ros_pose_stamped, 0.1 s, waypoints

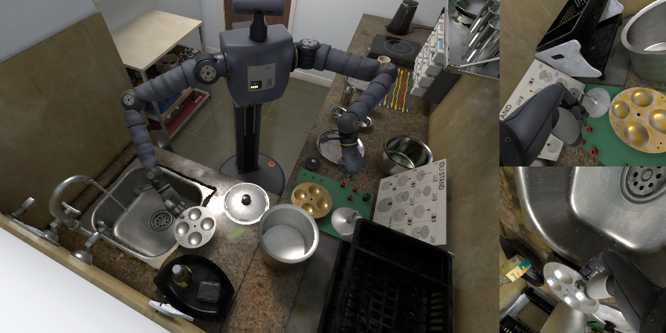R 510 -451 44, 84 55 3, 11 -11 -99, 0, tips 17 43 123, 21 55 126, 3 50 124, -12 47 121, -28 50 109. L 585 206 205, 0 0 -100, -100 -9 0, 0, tips 21 -44 80, 18 -48 125, 6 -44 75, -10 -40 66, -22 -39 60. Base. Camera 1012 -303 1028, -56 16 -81, 26 96 1
right_pose: {position: {x: 0.5102, y: -0.4515, z: 0.0442}, orientation: {x: -0.637, y: 0.283, z: -0.389, w: 0.602}}
right_gripper: {position: 0.0000}
right_thumb: {thumb_x: 0.0174, thumb_y: 0.0426, thumb_z: 0.1235}
right_index: {index_x: 0.0211, index_y: 0.0547, index_z: 0.1260}
right_middle: {middle_x: 0.0025, middle_y: 0.0505, middle_z: 0.1236}
right_ring: {ring_x: -0.0122, ring_y: 0.0466, ring_z: 0.1205}
right_little: {little_x: -0.0277, little_y: 0.0496, little_z: 0.1094}
left_pose: {position: {x: 0.5852, y: 0.2061, z: 0.2048}, orientation: {x: 0.740, y: -0.673, z: 0.000, w: 0.001}}
left_gripper: {position: 0.0000}
left_thumb: {thumb_x: 0.0214, thumb_y: -0.0439, thumb_z: 0.0803}
left_index: {index_x: 0.0175, index_y: -0.0477, index_z: 0.1245}
left_middle: {middle_x: 0.0060, middle_y: -0.0435, middle_z: 0.0745}
left_ring: {ring_x: -0.0101, ring_y: -0.0400, ring_z: 0.0663}
left_little: {little_x: -0.0225, little_y: -0.0389, little_z: 0.0598}
base: {forward: 0.0000, left: 0.0000, turn_left: 0.000}

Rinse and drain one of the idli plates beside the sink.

right_pose: {position: {x: 0.5101, y: -0.4514, z: 0.0442}, orientation: {x: -0.635, y: 0.285, z: -0.388, w: 0.604}}
right_thumb: {thumb_x: 0.0204, thumb_y: 0.0826, thumb_z: 0.0983}
right_index: {index_x: 0.0190, index_y: 0.0284, index_z: 0.1128}
right_middle: {middle_x: 0.0044, middle_y: 0.0420, middle_z: 0.1186}
right_ring: {ring_x: -0.0115, ring_y: 0.0434, ring_z: 0.1191}
right_little: {little_x: -0.0276, little_y: 0.0495, little_z: 0.1094}
left_pose: {position: {x: 0.5853, y: 0.2063, z: 0.2046}, orientation: {x: 0.737, y: -0.676, z: 0.004, w: 0.000}}
left_thumb: {thumb_x: 0.0213, thumb_y: -0.0440, thumb_z: 0.0804}
left_index: {index_x: 0.0172, index_y: -0.0485, index_z: 0.1244}
left_middle: {middle_x: 0.0058, middle_y: -0.0440, middle_z: 0.0740}
left_ring: {ring_x: -0.0101, ring_y: -0.0400, ring_z: 0.0662}
left_little: {little_x: -0.0221, little_y: -0.0389, little_z: 0.0602}
base: {forward: -0.0001, left: 0.0000, turn_left: 0.000}
